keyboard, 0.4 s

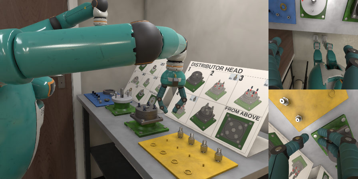R 140 244 714, -3 100 0, -100 -3 4, 18, tips 0 -18 146, 12 17 146, -12 17 146. L -154 81 942, 0 100 0, 49 0 -87, 126, tips 0 75 145, 12 -74 147, -12 -74 147. Base. Camera 355, 1 23 97, 100 -2 0

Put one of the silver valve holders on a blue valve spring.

R> d30 f35 s22 i1 q27 l1
